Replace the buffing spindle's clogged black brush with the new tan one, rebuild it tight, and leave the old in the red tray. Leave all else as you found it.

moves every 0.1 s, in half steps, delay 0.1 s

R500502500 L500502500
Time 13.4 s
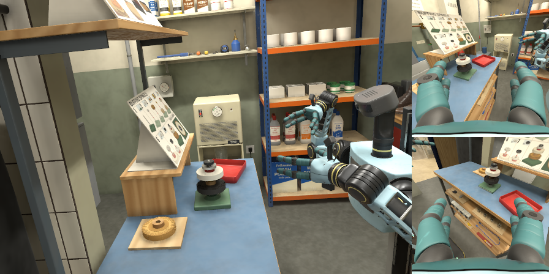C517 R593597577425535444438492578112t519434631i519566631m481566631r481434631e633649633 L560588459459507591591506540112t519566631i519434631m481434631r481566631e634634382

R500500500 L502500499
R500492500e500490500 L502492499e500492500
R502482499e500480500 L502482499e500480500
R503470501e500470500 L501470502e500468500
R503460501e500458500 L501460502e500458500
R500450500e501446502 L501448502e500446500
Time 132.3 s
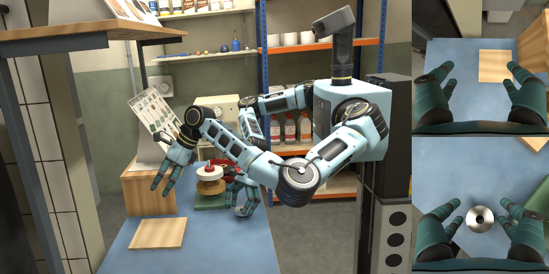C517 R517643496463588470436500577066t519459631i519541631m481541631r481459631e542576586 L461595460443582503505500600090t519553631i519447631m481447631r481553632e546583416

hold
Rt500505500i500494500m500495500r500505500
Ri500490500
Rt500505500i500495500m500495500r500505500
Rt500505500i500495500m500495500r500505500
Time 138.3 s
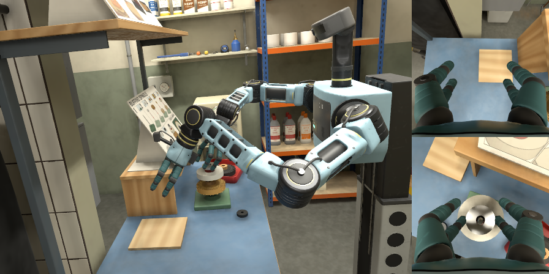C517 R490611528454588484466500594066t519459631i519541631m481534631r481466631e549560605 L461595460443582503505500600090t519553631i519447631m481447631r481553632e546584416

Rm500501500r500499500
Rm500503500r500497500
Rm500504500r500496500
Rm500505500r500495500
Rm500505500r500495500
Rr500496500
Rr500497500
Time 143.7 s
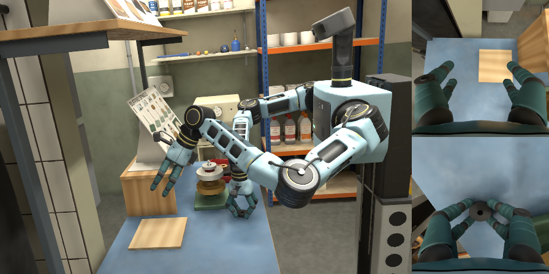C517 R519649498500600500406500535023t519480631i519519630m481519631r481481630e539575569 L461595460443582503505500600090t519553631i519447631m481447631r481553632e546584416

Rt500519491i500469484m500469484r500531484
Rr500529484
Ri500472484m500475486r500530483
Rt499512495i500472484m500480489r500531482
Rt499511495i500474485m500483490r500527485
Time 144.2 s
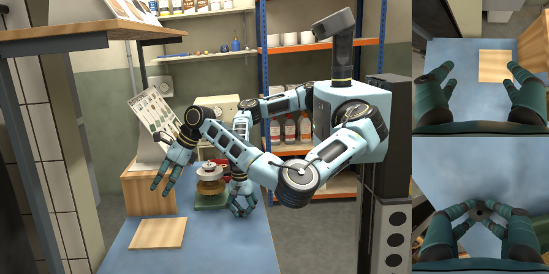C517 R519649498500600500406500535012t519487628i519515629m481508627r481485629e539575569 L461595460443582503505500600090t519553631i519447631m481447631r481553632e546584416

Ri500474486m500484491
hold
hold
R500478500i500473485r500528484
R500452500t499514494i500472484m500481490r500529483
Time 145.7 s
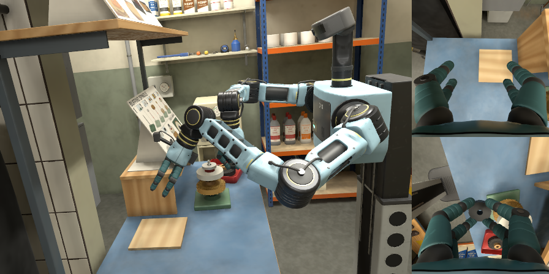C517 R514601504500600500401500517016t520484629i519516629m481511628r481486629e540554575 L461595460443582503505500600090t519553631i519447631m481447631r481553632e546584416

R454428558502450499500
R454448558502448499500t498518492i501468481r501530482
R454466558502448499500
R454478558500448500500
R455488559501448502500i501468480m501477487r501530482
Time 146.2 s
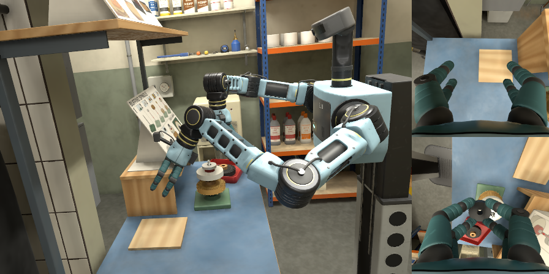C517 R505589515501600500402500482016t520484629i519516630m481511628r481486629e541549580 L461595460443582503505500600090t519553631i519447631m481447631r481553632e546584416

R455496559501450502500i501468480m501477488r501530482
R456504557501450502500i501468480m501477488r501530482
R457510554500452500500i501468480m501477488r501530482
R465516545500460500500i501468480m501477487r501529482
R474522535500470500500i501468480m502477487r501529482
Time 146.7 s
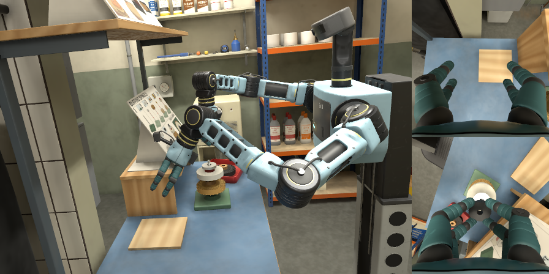C517 R495588526500600499414500449016t520484629i519516629m481511628r481486629e542550584 L461595460443582503505500600090t519553631i519447631m481447631r481553632e546584416

R487524521501482502500i501468480m502477487r501529482
R494524510i502468480m502477487r502529482
R499518503i502468480m502477487r502529482
Rt497518492i502468480m502477488r502529482
R503506501i502468480m502478488r502529482
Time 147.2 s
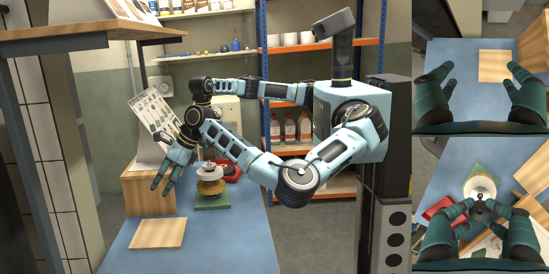C517 R493592529500600500420500440016t520484629i519516629m481511628r481486629e542553586 L461595460443582503505500600090t519553631i519447631m481447631r481553632e546584416

Ri502468480m502477488r502529482
Ri502468479m502477487r502529482
Ri502467479m502476487r502530482
R503504501i502467479m502476487r502530482
R501518502i502467479m502476487r502530482
R501536502i502467479m502476487r502530482
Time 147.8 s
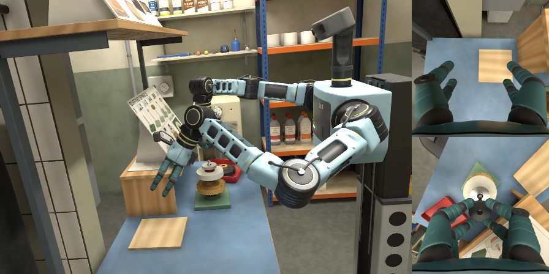C517 R493593529500600500420500440016t520483629i519516629m481512628r481486629e542553586 L461595460443582503505500600090t519553631i519447631m481447631r481553632e546584416

R501550502i502467479m502476487r502530482
R501554502i502467479m502476487r502530482
R503550501i502467479m502476487r502530482
R503544501i502467479m502476487r502530482
R503534501i502467478m502476487r502530481
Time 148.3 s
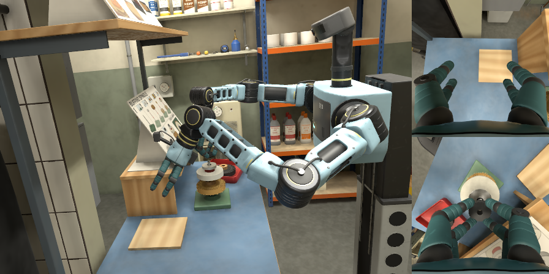C517 R492602530500600500420500440016t520483629i519516629m481512628r481486629e541557587 L461595460443582503505500600090t519553631i519447631m481447631r481553632e546584416

R503526501i502467478m502476487r502530481
R503516501i502467478m502476487r502530481
Ri502467478m502476487r502530481
Ri502467478m503476487r502530481
Ri502467478m503476487r502530481
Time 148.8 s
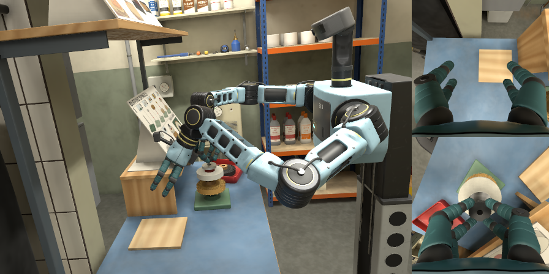C517 R492606530500600500420500440016t520483629i519516629m481512628r481486629e541559588 L461595460443582503505500600090t519553631i519447631m481447631r481553632e546584416

Ri502467478m503477487r502530482
Ri502467478m503477487r502530482
R503502501i502467478m503477487r502530482
R503508501i502467477m503477487r503530481
R504512500i502467477m503476487r503530481
R504514500i502467478m503476488r503530482
R506512499500508500500i502467478m503477488r503530482e501498502
R504508500500546500500i503467478m503476487r503530482
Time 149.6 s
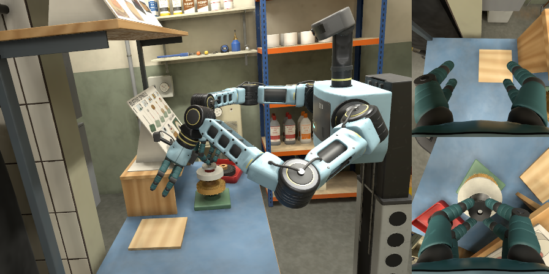C517 R493608529500600500419500441016t519483629i519516629m481512629r481486629e541560588 L460595460443582503505500600090t519553631i519447631m481447631r481553632e546584416

R507506501500588500500i503467478m503476487r503530482
R506506499500622500500i503467478m503475487r503529482
R504506500500640500500i503466478m503475487r503529482
R504506500500646500500i503466478m503475487r503529482
R504506500500648500500i503466478m503476487r503529482
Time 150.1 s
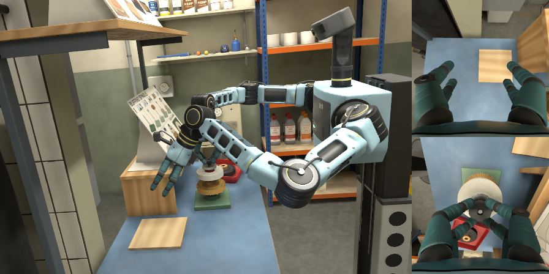C517 R493608530500600500400500504016t519483629i519516629m481512629r481486629e541559589 L461595460443582503505500600090t519553631i519447631m481447631r481553632e546584416

R504506500500648500500i503466478m503476487r503529482
R503506498500650500500i503466478m503476487r503529482
R502506499500650500500i503466478m503476487r503529482
R502506499500650500500i503466478m503476487r503529482
R502506499499650498500i503466478m503476487r503529482e502490499
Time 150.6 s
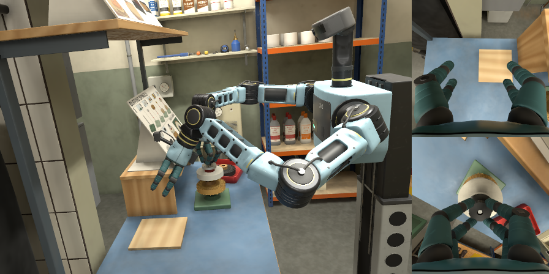C517 R493608529499600500451500587016t519483629i519516629m481512629r481486629e542559589 L461595460443582503505500600090t519553631i519447631m481447631r481553632e546584416

R502506499499650498500i503466478m503476487r503529482
R500506500500650500500i503466478m503476487r503529482
R501506502502648499500i503466478m503476487r503529482
R501506502502648499500i503466477m503476487r503529482
R501506502499650498500i503466477m503476487r503529482
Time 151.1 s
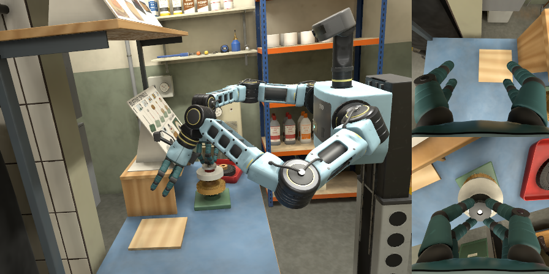C517 R493608529499600500550500587016t519483629i519516629m481512629r481486629e542557588 L461595459443582503505500600090t519553631i519447631m481447631r481553632e546585416

R501506502500650500500i503466477m503476487r503529482
R502506503500650500500i503466477m503476487r503529482
R502506503500650500500i503466477m503476487r503530482
R502506503500650500500i503467477m503476487r503530482
R502506503499650498500i503467477m503476487r503530482
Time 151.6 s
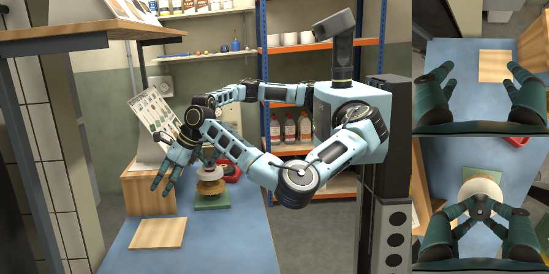C517 R493608529499600500600501502016t519483629i519515629m481512629r481486629e542556588 L461595459443582503505500600090t519553631i519447631m481447631r481553632e546585416

R503506505499648498500i503467478m503476487r503530482
R503506505500648500500i503467478m504476487r503530482
R503506505500650500500i503467478m504476487r503530482
R505506504500650500500i503467477m504476486r503530481
R505506504499642498500t499514494i502473484m503481490r502523487
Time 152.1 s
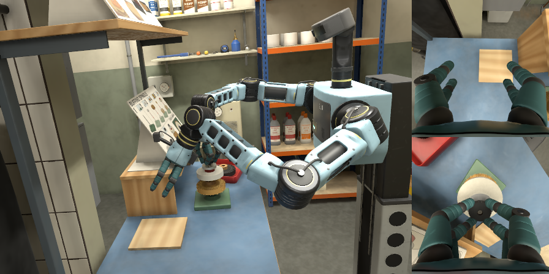C517 R493608529500600500553501415016t519483629i519515629m481512629r481486629e542555588 L460595459443582503505500600090t519553631i519447631m481447631r481553632e546585416

R505506504499606498500t499505499i501490496m501493498r501508497
R506506503500556500500t500499500i500501500m500501500r500499500
R506504503500484500500t500497500i500503500m500503500r500497500
R506504503500422500500t500495500i500504500m500504500r500495500
R506504503500380500500t499492501i500507501m500512501r500489501
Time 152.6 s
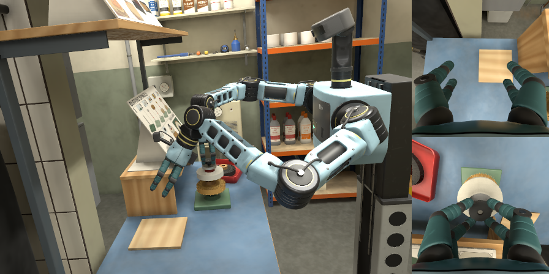C517 R492608529500600500511500401023t519480629i519519629m481515629r481484629e542554588 L460595460443582503505500600090t519553631i519447631m481447631r481553632e546585416

R506502503500360500500t499491502i500508502m500513502r500488502
R505500502500352500500t499496502m500513502
R503500501500352500500t500499501i500503501m500507501r500496501
R502502499500352500500m500501500
R502500499500352500500m500498500
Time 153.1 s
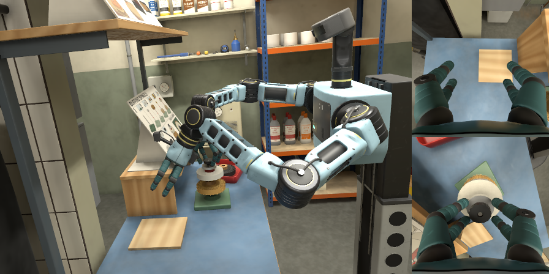C517 R493609530500600500588500452038t519473631i519527631m481530631r481472631e542556588 L461595460443582503505500600090t519553631i519447631m481447631r481553632e546585416

R503500501500352500500e500498500
R503500501500352500500
R503502501498352501500
R503502501498352501500
R503500501498352501500
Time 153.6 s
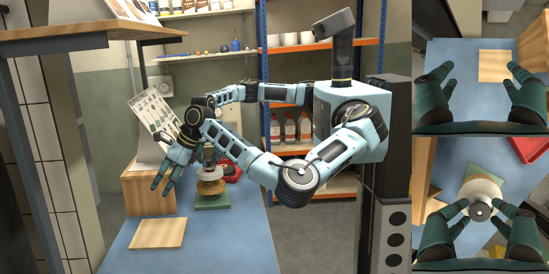C517 R493608529500600500586500551038t519473631i519527631m481527631r481472631e542556588 L461595460443582503505500600090t519553631i519447631m481447631r481553632e546584416

R501500502501352502500
R501500502501352502500
R502500499500352500500
R502500499500352500500
R503500501500352500500
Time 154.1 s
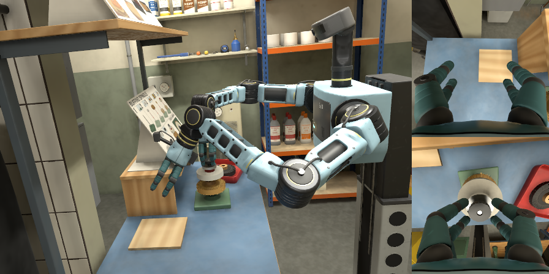C517 R493608529500600500500500600038t519473631i519527631m481527631r481472631e542558588 L461595460443582503505500600090t519553631i519447631m481447631r481553632e546584416

R503500501500352500500
R503500501500350500500
R503500501500352500500
R503500501499352498500
R503500501499352498500
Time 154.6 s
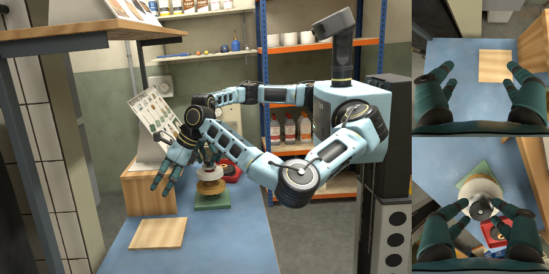C517 R493608529500600500414500551038t519473631i519527631m481527631r481472631e541559588 L461595460443582503505500600090t519553631i519447631m481447631r481553632e546584416

R501500502499352498500
R503500501498352501500
R502500499498358501500t500506500i500494500m500494500r500506500
R502500499500394500500t500503499i500496499m500497499r500504499
R501502502500438500500t500511497i500483495m500484495r500517495
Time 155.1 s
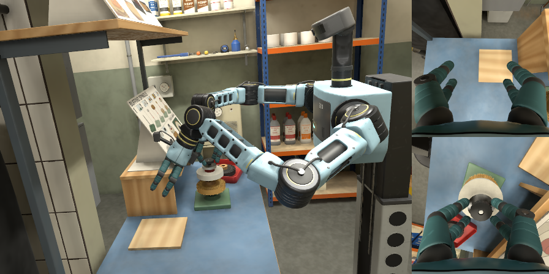C517 R493608529500600500411500455033t519476631i519525631m481525631r481475631e541559589 L461595460443582503505500600090t519553631i519447631m481447631r481553632e546584416

Rt500505500i500495500m500496500r500505500
R503502501500490500500t500503501i500497501m500497501
Rt500499501i500499500m500500501r500500501
Rt500509496i500482493m500484494r500517494
Rt500519491i500469484m500470485r500530485
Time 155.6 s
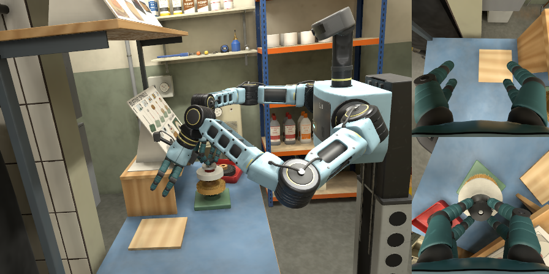C517 R493608529500600500421500439022t519481631i519519631m481519630r481481630e541560588 L461595460443582503505500600090t519553631i519447631m481447631r481553632e546584416

Rt500522489i500465479m500466480r500534480
R504500503500508500500i500467481m500468482r500532481
R504500503500546500500t499519491i500468481
R503500501500588500500
R503500501500620500500t499518492m500470483r500530482e502488499
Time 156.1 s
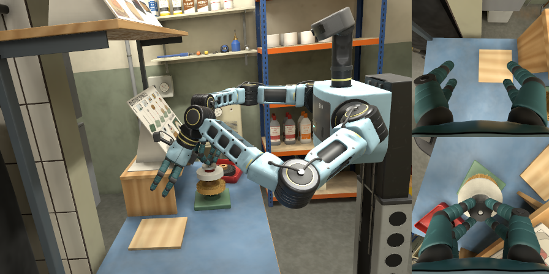C517 R493608529500600500414500449015t519485629i519516630m481516629r481485629e541560588 L460595460443582503505500600090t519553631i519447631m481447631r481553632e546584416

R503500501500636500500
R503500501500644500500
R504500503500646500500
R504500503500646500500t499518492i500469482
R504500503500644500500
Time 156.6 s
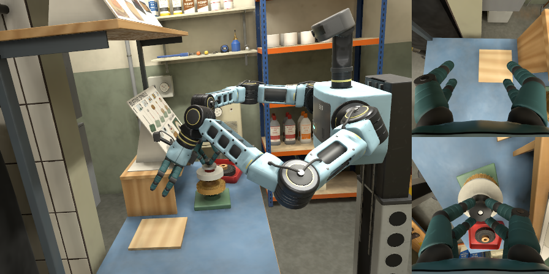C517 R493608529500600500408500540015t519485629i519516630m481516629r481485629e542558588 L460595460443582503505500600090t519553631i519447631m481447631r481553632e546585416

R504500503500644500500
R504500503500644500500
R503500501500646500500
R503500501501646502500
R503500501501644502500
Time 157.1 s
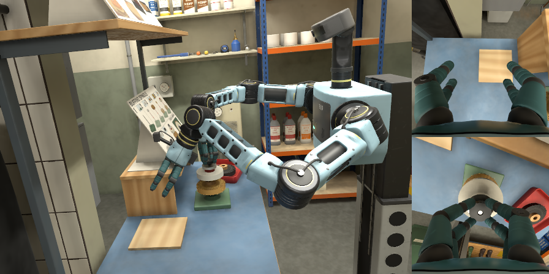C517 R493608529500600500485500599015t519485629i519516629m481515629r481485629e542557588 L460595460443582503505500600090t519553631i519447631m481447631r481553632e546585416

R504500503500644500500
R504500503500644500500
R504500503500646500500
R504500503500646500500
R504500503500646500500
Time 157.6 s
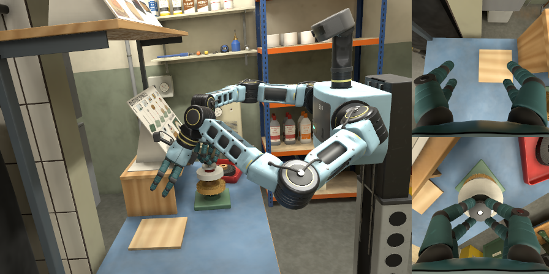C517 R493608529500600500575500566015t519485629i519515629m481515629r481485629e542557588 L460595459443582503505500600090t519553631i519447631m481447631r481553632e546585416

R504500503500644500500t499517492i501470483m501471484
R504500503500644500500
R504500503500644500500
R504500503500644500500
R504500503500646500500
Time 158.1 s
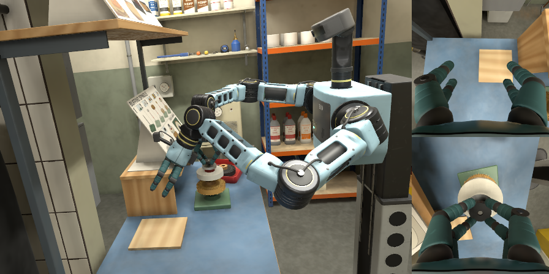C517 R493608529500600500596500472015t519485629i519515629m481515629r481485629e542556588 L460595459443582503505500600090t519553631i519447631m481447631r481553632e546585416

R504500503500646500500
R504500503500646500500
R504500503500644500500
R504500503499644498500
R504500503499638498500t499513495i501476488m501477489r501524488
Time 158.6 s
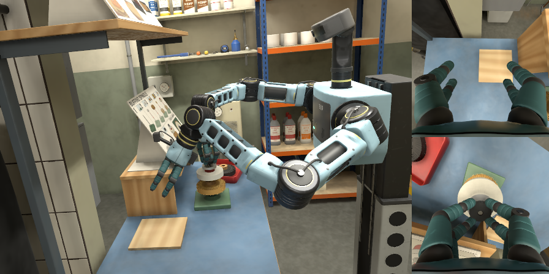C517 R493608529500600500527500404015t519485629i519515630m481516629r481485629e542555588 L460595459443582503505500600090t519553631i519447631m481447631r481553632e546585416

R504500503500602500500t500505499i500491497m500492497r500508497
R504500503500554500500t500499500i500501500m500501500r500499500
R504500503500482500500t500497500i500503500m500503500r500497500
R504500503500422500500t500495500i500504500m500504500r500495500
R503502501500382500500t499491501i500508500m500507501r500491501e499498498
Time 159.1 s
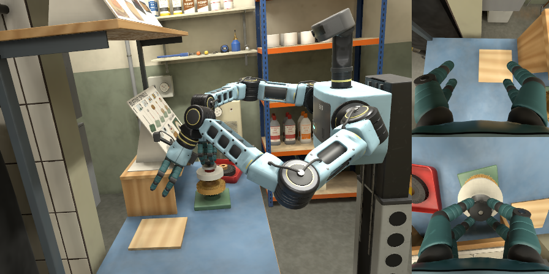C517 R493608529500600500484500401021t520482629i519520630m481519630r481482630e542554588 L461595460443582503505500600090t519553631i519447631m481447631r481553632e546585416

R503502501500364500500i500508500m500509501r500491501
R504502500500358500500t499495501m500509501r500494501
R503500501500356500500t500498501i500503501m500504501
R503500501500356500500t500499501i500500501
R502500499500356500500m500499500
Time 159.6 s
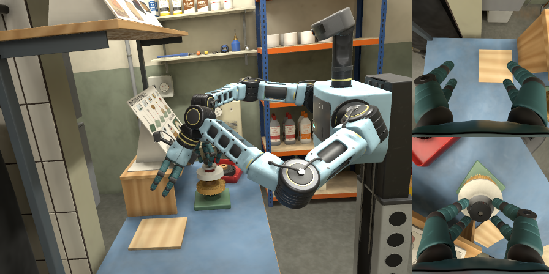C517 R493608530500600500570500429038t519474631i519528631m481528631r481474631e542554588 L461595460443582503505500600090t519553631i519447631m481447631r481553632e546584416

R502502499498356501500
R503502501498356501500
R503502501498356501500
R503500501501356502500
R503500501501354502500
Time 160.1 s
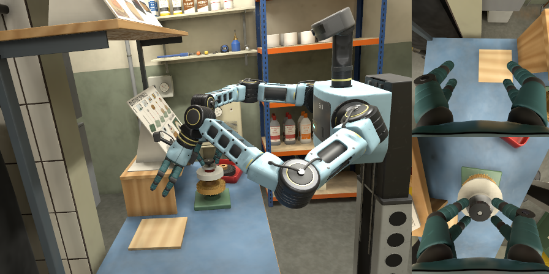C517 R493608529500600500598500521037t519473631i519527631m481528631r481474631e542556588 L461595460443582503505500600090t519553631i519447631m481447631r481553632e546584416

R503502501501354502500
R503502501500354500500
R501500502500356500500
R502500499500356500500
R502500499500356500500
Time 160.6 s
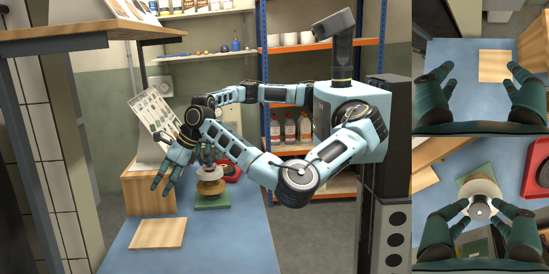C517 R493608529500600500534500594037t519473631i519527631m481527631r481474631e542557588 L461595460443582503505500600090t519553631i519447631m481447631r481553632e546584416

R503502501500356500500
R503502501500356500500
R503502501500356500500
R503500501499356498500
R501500502499354498500
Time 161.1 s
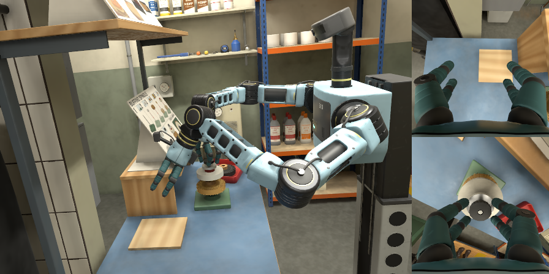C517 R493608529500600500439499579037t519473631i519527631m481527631r481474631e541559588 L461595460443582503505500600090t519553631i519447631m481447631r481553632e546584416

R501502502499354498500
R503502501498356501500
R503502501498356501500
R503500501498356501500
R503500501500362500500t500506500i500494500m500494500r500506500
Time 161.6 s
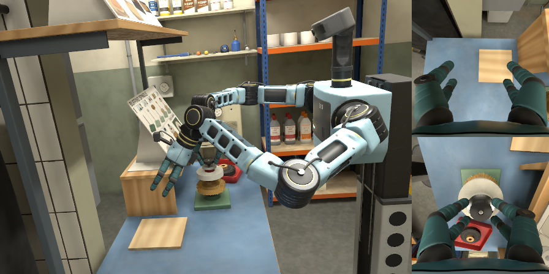C517 R493608529500600500400500490037t519473631i519527631m481527631r481474631e541560589 L461595460443582503505500600090t519553631i519447631m481447631r481553632e546584416

R502502499500398500500t500503499i500496499m500496499r500503499
R502502499500440500500t500511497i500483495m500484496r500516496
Rt500505500i500495500m500495500r500504500
R501500502500490500500t500503501i500500501r500503501
Rt500501500i500495499m500495499r500505499
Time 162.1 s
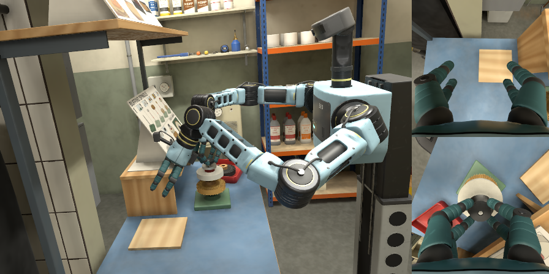C517 R493608529500600500420500440022t519481630i519519630m481520630r481481630e541560588 L460595460443582503505500600090t519553631i519447631m481447631r481553632e546584416

Rt500511495i500479491m500480492r500521491
Rt500520490i500466481m500467482r500533482
R503502501t500521489i500465479m500466480r500534480
R504500503500508500500i500467480m500468481r500532481e499492498
R504500503500544500500t499519491i500468481
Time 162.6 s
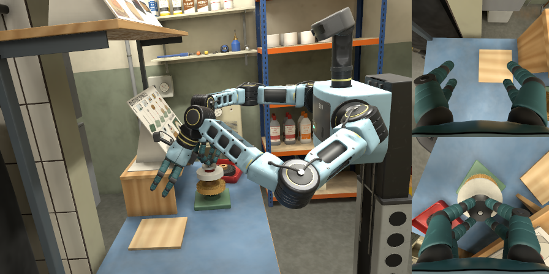C517 R493608529500600500421500439014t520485628i519516629m481515629r481485629e541560588 L460595460443582503505500600090t519553631i519447631m481447631r481553632e546584416

R504500503500588500500m500469482
R504500503500620500500
R504500503500638500500
R504500503500644500500
R503500501500646500500
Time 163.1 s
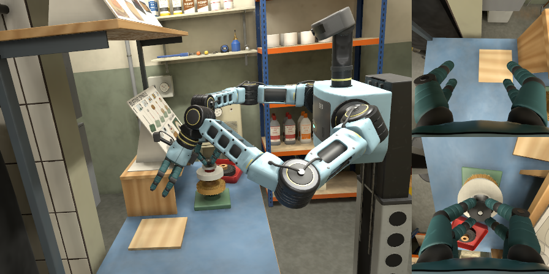C517 R493609529500600500400500500013t520486628i519516629m481515629r481485629e541559588 L460595459443582503505500600090t519553631i519447631m481447631r481553632e546584416

R503500501500646500500
R503500501500646500500
R503500501500646500500
R503500501500644500500
R503500501500644500500
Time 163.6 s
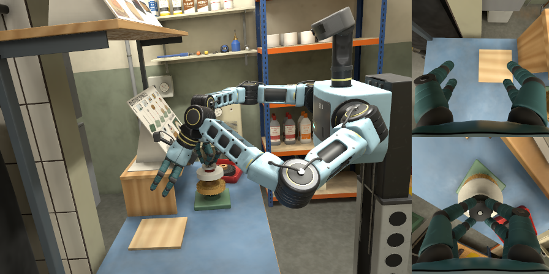C517 R493609529500600500447500585013t520486628i519516629m481515629r481485629e541559588 L461595460443582503505500600090t519553631i519447631m481447631r481553632e546584416

R503500501500644500500
R503500501501646502500e503486501
R503500501501646502500
R503500501500646500500
R503500501500644500500
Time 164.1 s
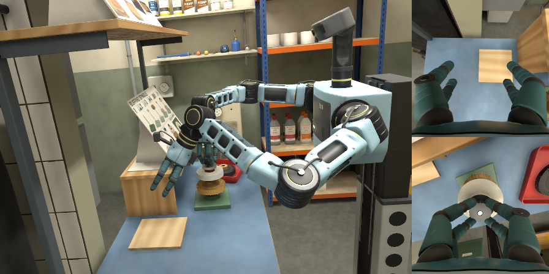C517 R493609529500600500544500590013t520486628i519515629m481515629r481485629e542557588 L461595460443582503505500600090t519553631i519447631m481447631r481553632e546584416

R503500501500644500500
R503500501500644500500
R504500503500646500500
R504500503500646500500
R504500503502646499500
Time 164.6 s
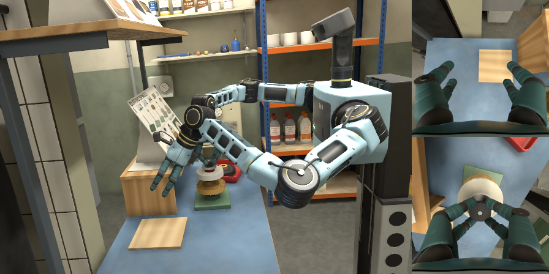C517 R493609529500600500599500511013t520486628i519515629m481515629r481485629e542556588 L460595460443582503505500600090t519553631i519447631m481447631r481553632e546584416

R502500503500644500500
R504500503500644500500
R504500503500644500500
R504500503500646500500
R504500503502646499500
